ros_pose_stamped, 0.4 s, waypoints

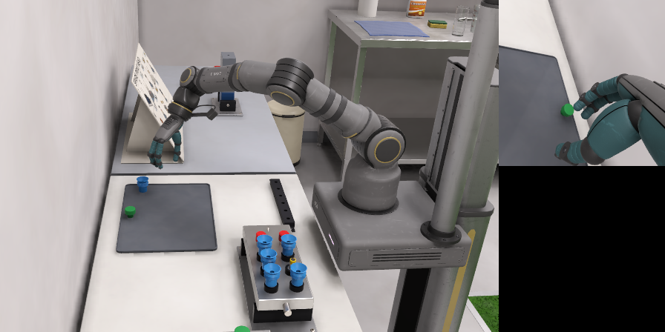R 552 -158 142, -1 0 -100, 78 62 -1, 42, tips 12 12 105, 20 66 105, 5 66 106. Base. Camera 546 1198 812, -14 -88 -45, -99 13 5
pose: {position: {x: 0.5521, y: -0.1584, z: 0.1417}, orientation: {x: -0.435, y: -0.901, z: 0.002, w: 0.004}}
gripper: {position: 0.0417}
thumb: {thumb_x: 0.0123, thumb_y: 0.0121, thumb_z: 0.1048}
index: {index_x: 0.0200, index_y: 0.0665, index_z: 0.1053}
middle: {middle_x: 0.0050, middle_y: 0.0664, middle_z: 0.1057}
base: {forward: 0.0000, left: 0.0000, turn_left: 0.000}

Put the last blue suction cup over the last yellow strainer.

pose: {position: {x: 0.6204, y: -0.2487, z: 0.0716}, orientation: {x: -0.590, y: -0.808, z: 0.001, w: 0.000}}
gripper: {position: 0.0416}
thumb: {thumb_x: 0.0124, thumb_y: 0.0118, thumb_z: 0.1048}
index: {index_x: 0.0200, index_y: 0.0667, index_z: 0.1054}
middle: {middle_x: 0.0050, middle_y: 0.0665, middle_z: 0.1057}
base: {forward: -0.0002, left: 0.0001, turn_left: 0.000}
